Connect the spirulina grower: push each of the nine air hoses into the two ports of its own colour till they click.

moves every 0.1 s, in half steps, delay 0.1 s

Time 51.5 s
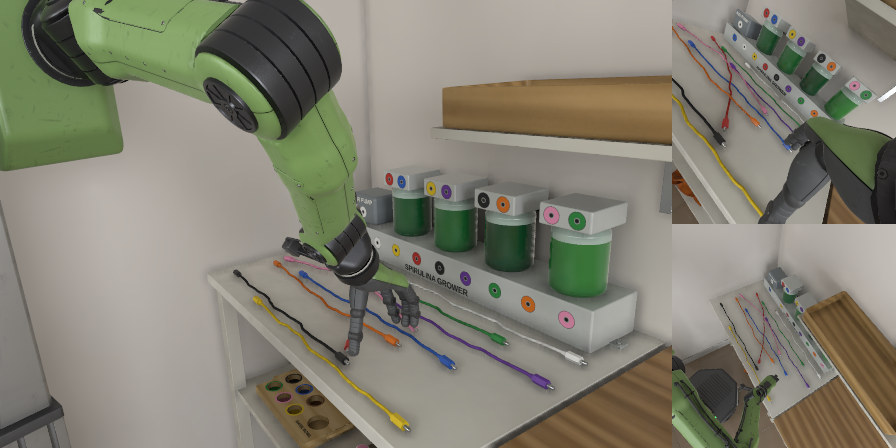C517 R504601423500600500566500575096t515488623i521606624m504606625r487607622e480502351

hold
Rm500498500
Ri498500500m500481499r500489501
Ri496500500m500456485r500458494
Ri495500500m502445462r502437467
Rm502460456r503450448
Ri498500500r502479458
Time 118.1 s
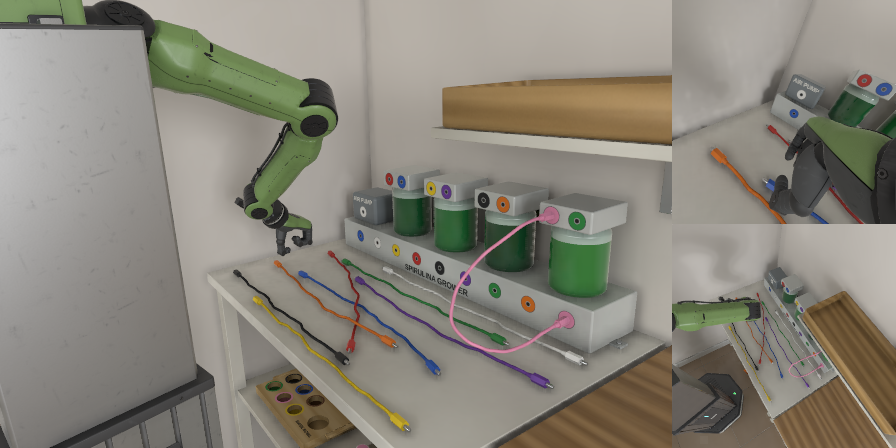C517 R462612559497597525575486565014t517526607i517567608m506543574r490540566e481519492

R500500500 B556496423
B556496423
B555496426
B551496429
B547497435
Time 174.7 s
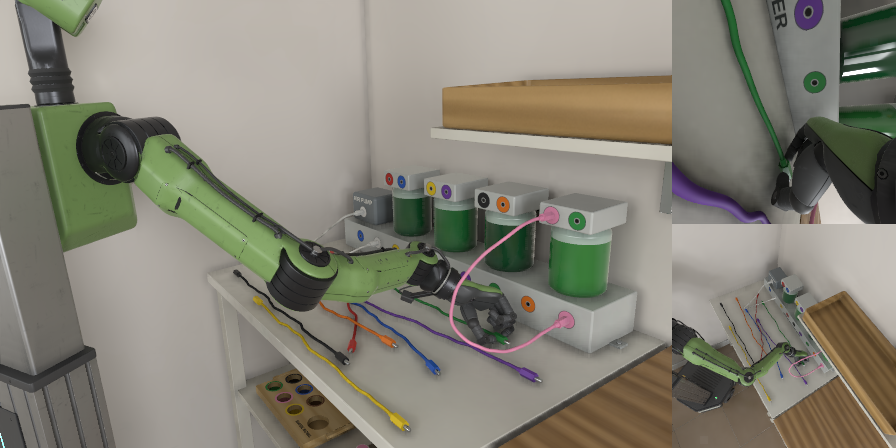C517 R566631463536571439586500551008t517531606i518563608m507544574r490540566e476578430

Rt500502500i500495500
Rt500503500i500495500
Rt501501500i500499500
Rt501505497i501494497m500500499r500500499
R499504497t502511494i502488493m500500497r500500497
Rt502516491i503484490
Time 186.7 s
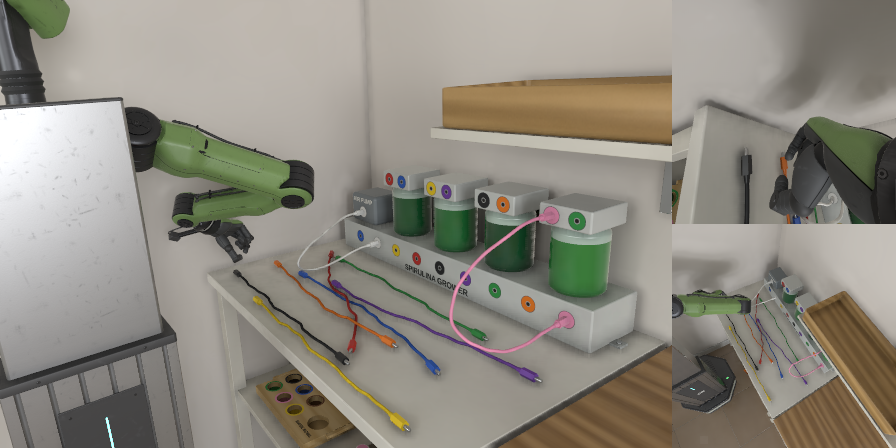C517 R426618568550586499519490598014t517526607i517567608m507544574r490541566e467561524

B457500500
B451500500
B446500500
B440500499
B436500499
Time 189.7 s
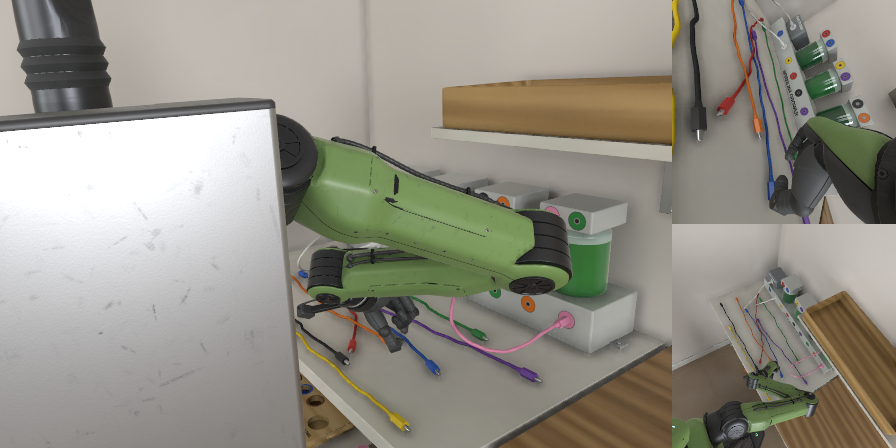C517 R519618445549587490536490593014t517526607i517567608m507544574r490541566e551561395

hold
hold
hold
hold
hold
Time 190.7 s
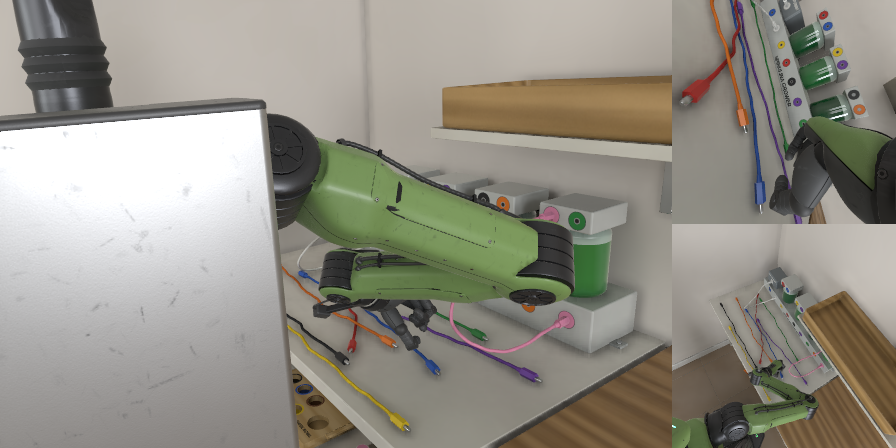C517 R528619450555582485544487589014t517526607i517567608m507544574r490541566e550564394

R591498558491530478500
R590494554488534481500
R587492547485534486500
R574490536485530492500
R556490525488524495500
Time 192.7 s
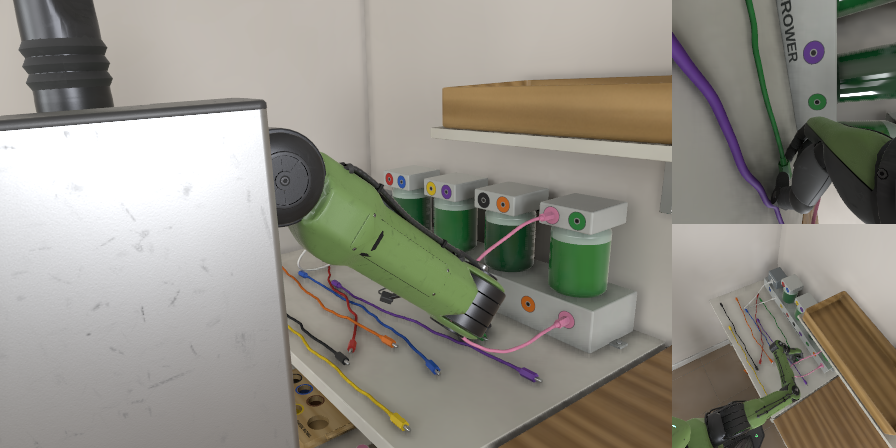C517 R557631468542571443581500559006t517531607i518561608m507544574r490541566e533582409

Rt500501498i500497498
Rt501508495i502491494m500500498r500500498
Rt502514492i503487491m500500497r500500497
R500500500500500500500t502509495i502491495m500500497
Rt501505498i501495498m500500497r500500497
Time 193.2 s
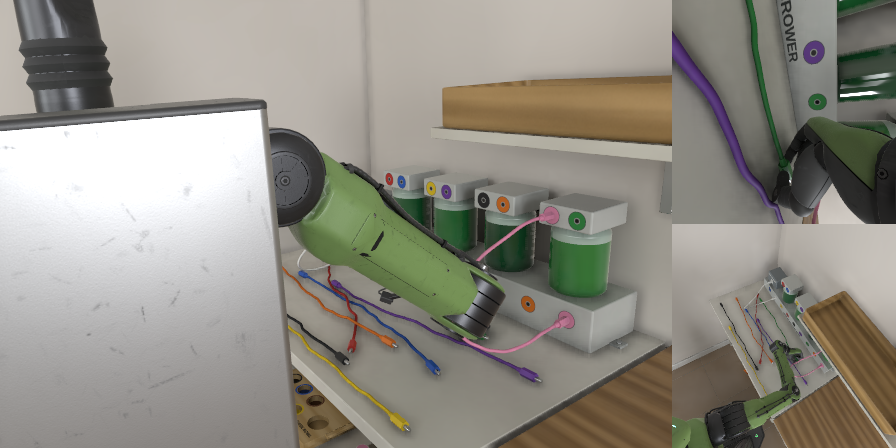C517 R557631468542571443581500559003t517533606i519558607m507544572r490541564e533582409

Ri500495498m500500497r500500497
Rm500500497
R500498500t500506497i500493497m500500497r500500497
R500488500499500498500t501511494i502489494m500500497
R498474501499498496500m500500497r500501497
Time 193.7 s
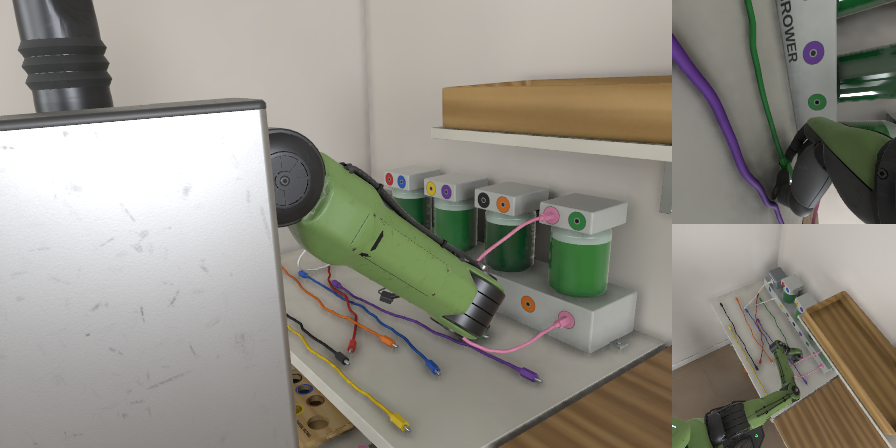C517 R557631468542571443581500559002t518533606i518558607m507544567r490541560e533582409

R493462504499496496500i502488495m500500497
R486456508499492496500m500501498r500501498
R472458517500484500500r500501498
R458460525503476503500
R458450534505474503500
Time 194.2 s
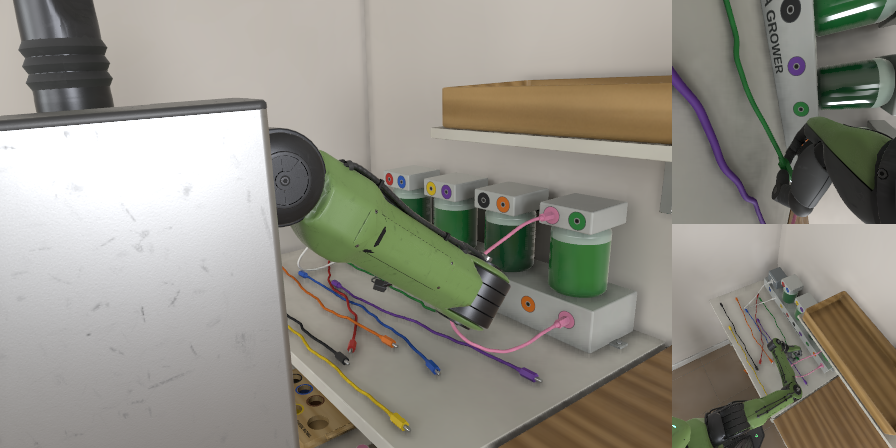C517 R554622470547569446576498565002t518533606i518557608m507545563r490542556e535579410

R465438536504472499500
R464432538506470498500
R459430536508468498500
R453426531508470498500
R451424525509470495500
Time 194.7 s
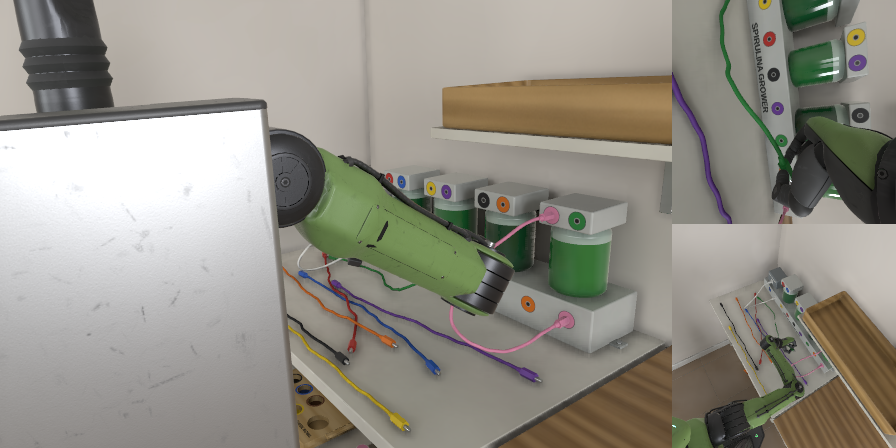C517 R544606480560572464556494583002t518533606i518557608m507545563r490543555e538575413

R452422521511470495500
R451422517511472495500
R446426516514472498500
R441430518516470499500
R434438516517468501500
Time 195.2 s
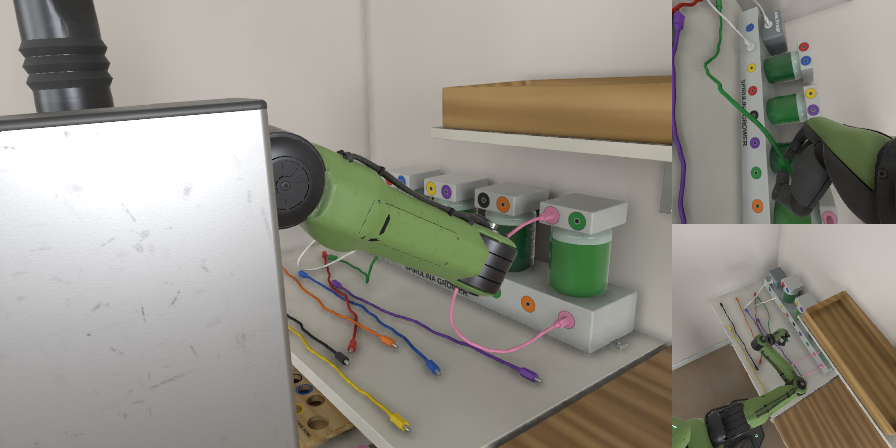C517 R531585486569572489532484593002t518533606i518557608m507545563r490543555e539569416

R429444515518466505500
R422456513517466507500
R418464512515464508500t500512494m500500499r500501500
R419472508515464508500t500513493i503487493
R422478505515466508500t500512494i503489494
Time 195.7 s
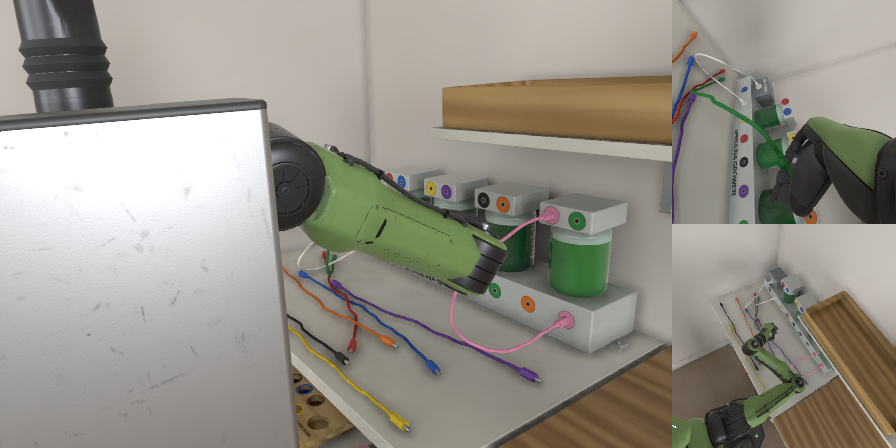C517 R511572492564574522503469595002t518533606i518557608m507545563r490543555e536571419

R434484503511472507500i502489494
R449490503508478506500
R471496501
R489498499502496501500
R498500501
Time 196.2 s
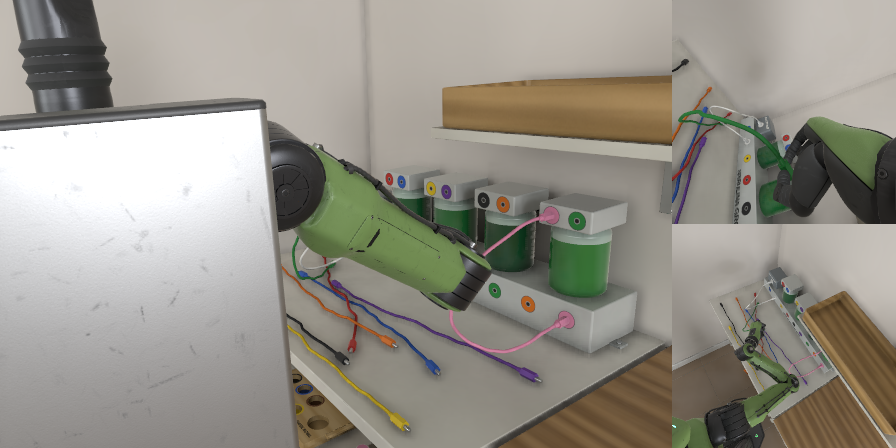C517 R496568493553574542483461590002t517534606i518557608m507545562r490543555e532577420

hold
B500500499
B498500492
B495500479
B491500464
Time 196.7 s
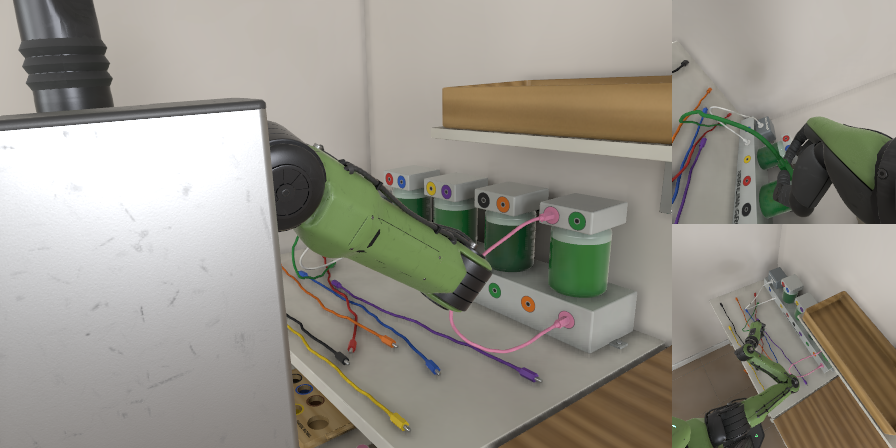C517 R497568493553574542484460590002t517534606i518557608m507545562r490543555e532577419

R503498495 B487501450
R502498495 B484501439
B482501432
R499500498 B481501428
R499500498 B480501425
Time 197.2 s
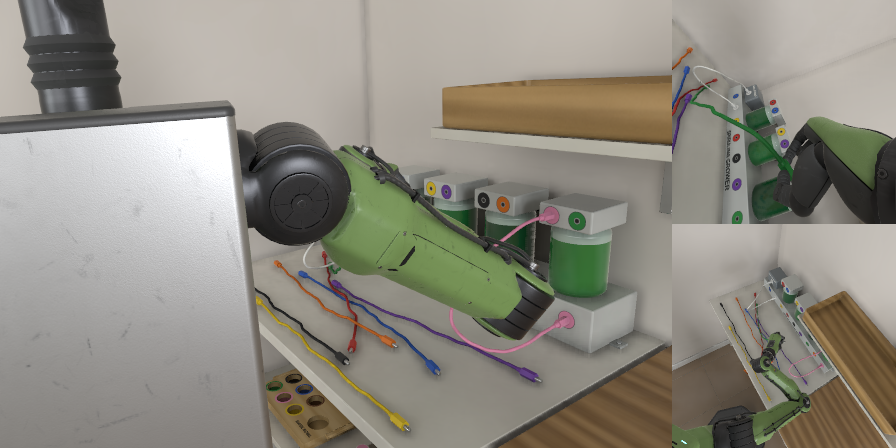C517 R525568473560574531501460592002t517534606i518557608m507545562r490543555e546576394

B481501426
B482501432
B485501440
B487501451
R498500504 B491501465
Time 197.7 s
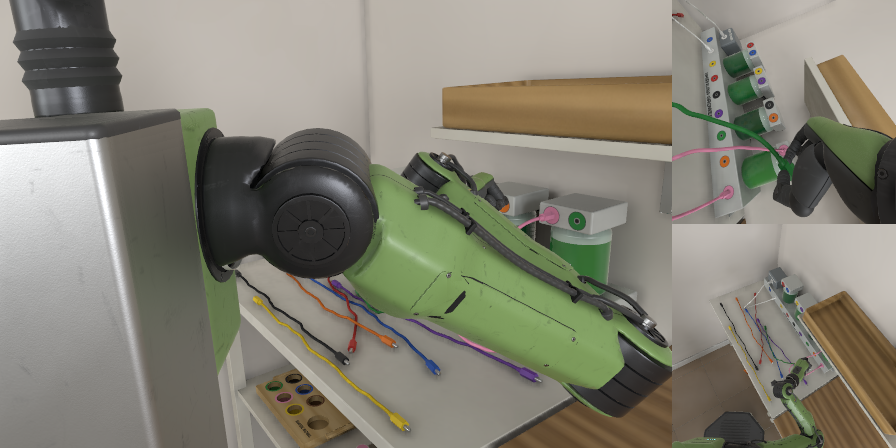C517 R557568438566574515524460588002t517534606i518557608m507545562r490543555e558576356

R499500504 B494500480
hold
R497500506
hold
hold
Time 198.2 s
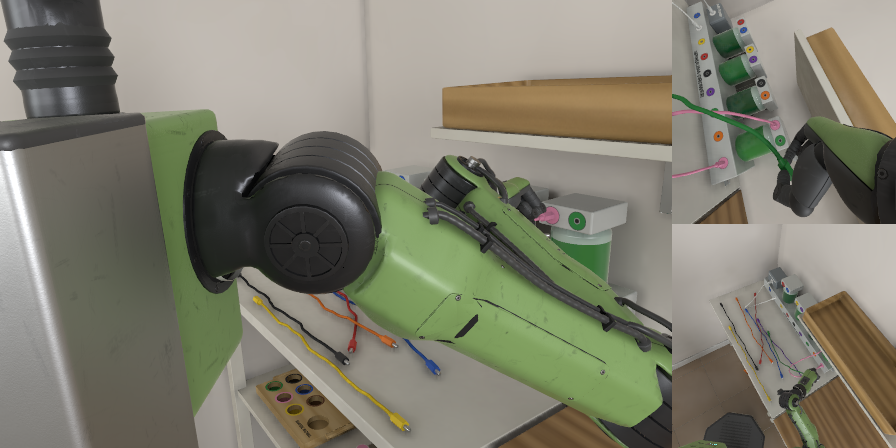C517 R564568427567574511530460587002t517534606i518557608m507545562r490543555e559577346

hold
hold
R505504513503498500500
R512512528504494501500
R525522543507492501500
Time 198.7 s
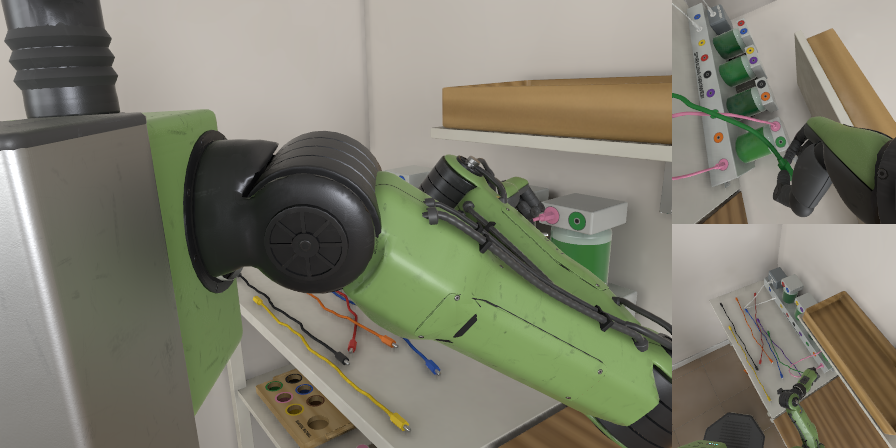C517 R564568429567574512530460587002t517534606i518557608m507545562r490543555e559577346

R540528554508490500500
R556532560510488498500t502513493i503488493
R566532562513486498500t502516491i503485491
R574526558515482495500t503518489i504483489
R575516554518478495500t503520487i504481487
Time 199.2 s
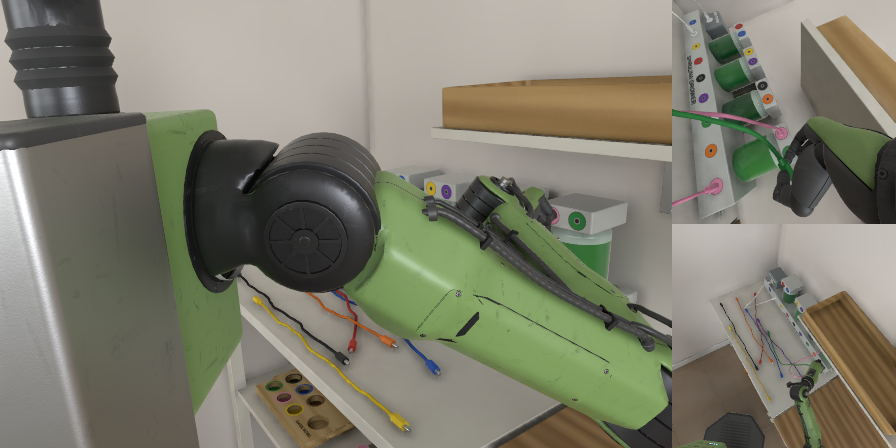C517 R576575443565572523522453586002t517534606i518557608m507545562r490543555e559576343

R564508549520470494500t503523485i505479485
R550502544520460491500t503525483i505477483
R528502532517452491500
R508508518514448497500t503524483
R499510510514448502500
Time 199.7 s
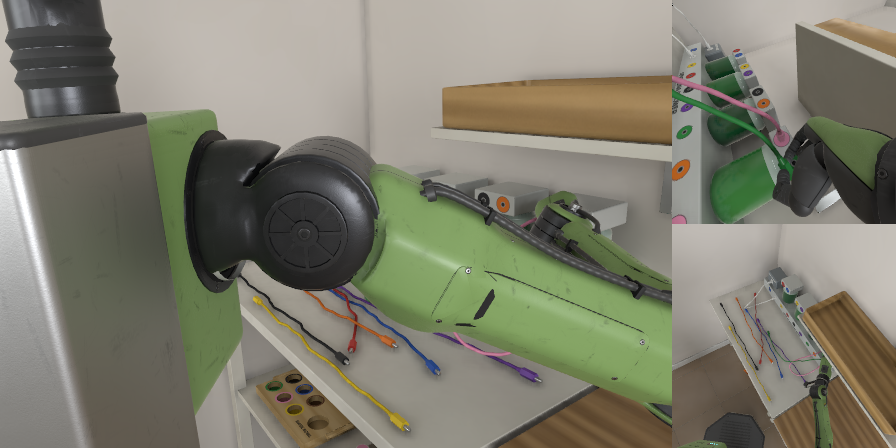C517 R591578456558562553493440579001t518534606i519557608m507545562r490543555e565565337

R496508504519448506500
R497502500525454515500
R498496496530458520500
R497484492535462522500
R491478489536466523500t503522485i505478484
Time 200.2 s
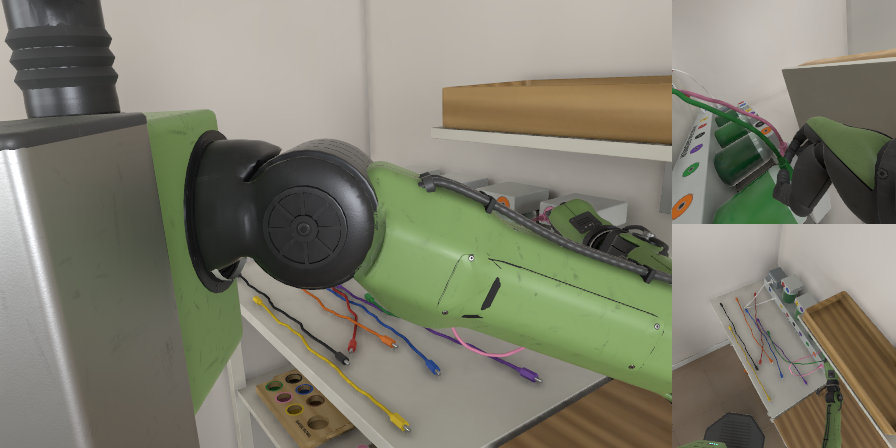C517 R589579458523552582469424557001t518535606i519557608m507545562r490543555e566564336

R478476488535468524500i505478483
R471482490532470524500
R484488499525482518500t502520487i505480486
R505496510516496512500
R520496516509506508500t501517490i504483489
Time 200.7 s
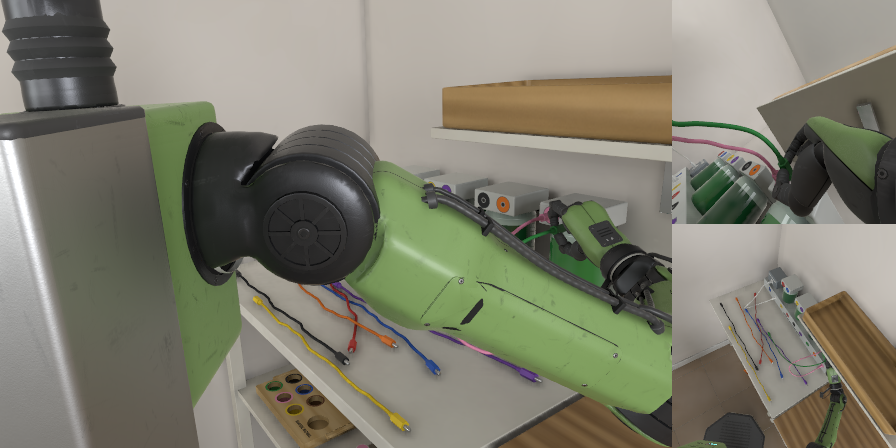C517 R584573456492527596475406524001t519535606i518557608m507545562r490543555e561573344

R522498515503510506500t500512493i503487492m500501499r500500499
R512500508500508503500t500510494i503488493
hold
Rt500511494m500500501r500500501
hold
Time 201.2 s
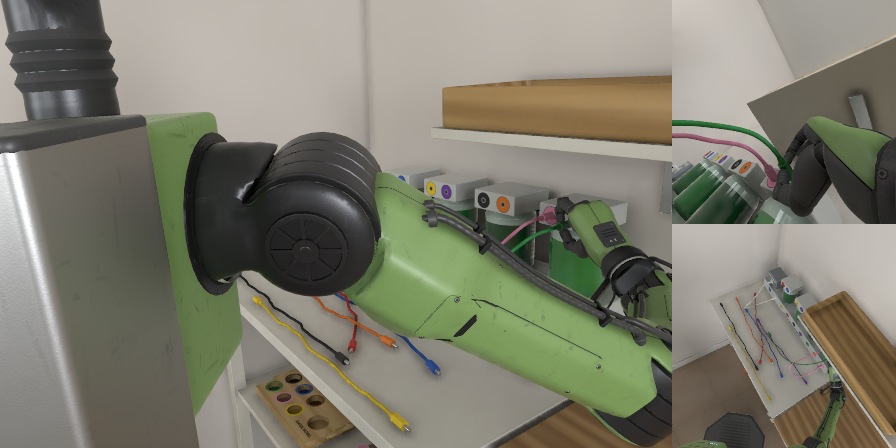C517 R588573459495523597480404522002t518534606i518557608m507546561r490543555e559576348

R500500500
R504500504498506496500
R509498511494512492500
R509498511496512493500
R507500507
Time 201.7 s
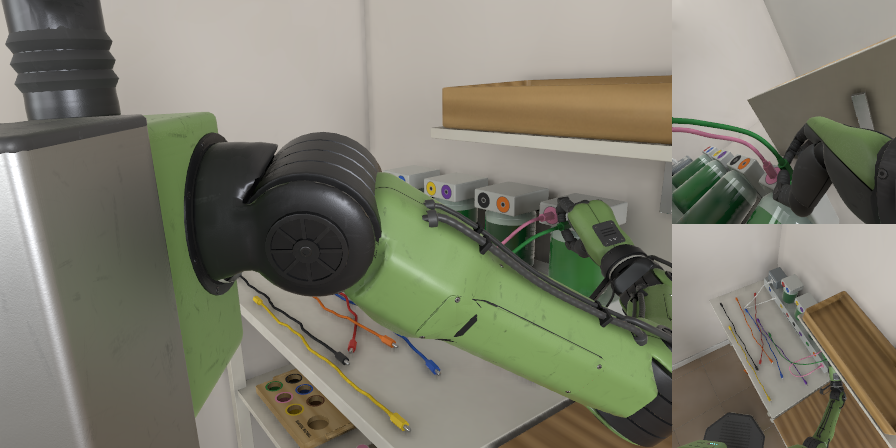C517 R589573460500525597479405524002t517534606i518557608m507546562r490543556e559576348

R507500504501504501500
R506500503506502503500
R506500503507500504500
R507500504506500505500t501514492i503486491
Rt502517490i504483489
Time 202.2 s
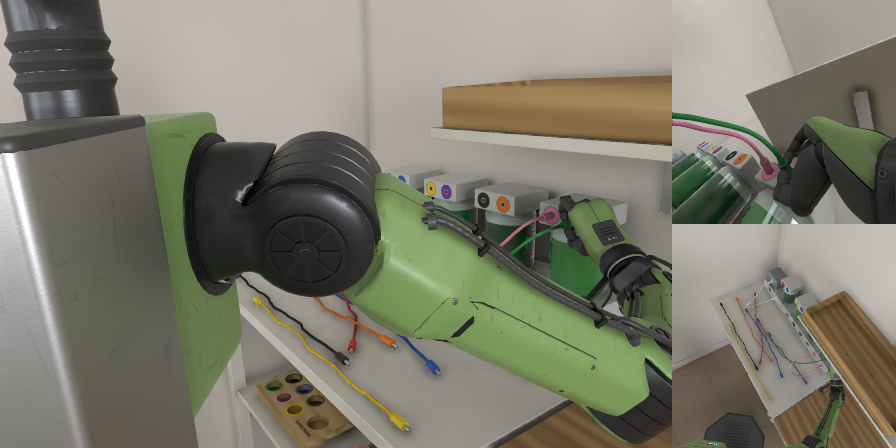C517 R591573461503523597480405523002t518534606i519557608m507546562r490544556e558577350

R506502503501502501500t502519488i504481487
Rt502522486i505480485
Rt502524485i505478483
Ri505477483
R507504498
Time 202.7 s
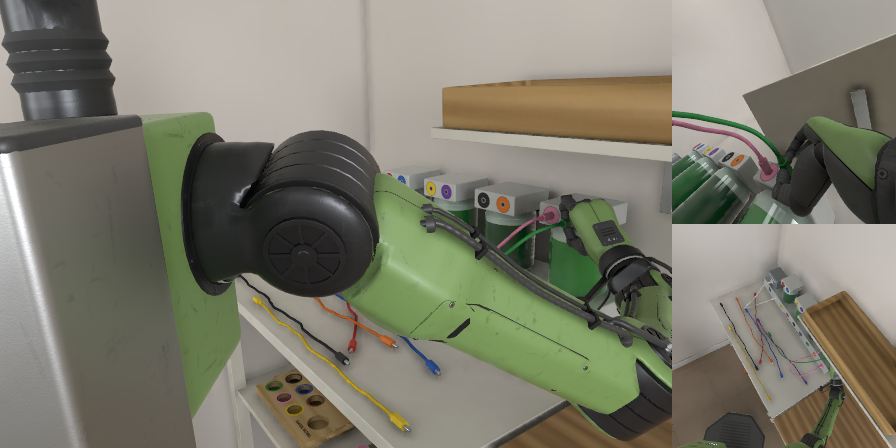C517 R591572462503521598481404521002t519534606i519557608m507546562r490544556e558577352

R511504497501500501500t501524484
R517506497504500504500
R521510501507502507500
R524512501509502508500
R524514501509502508500
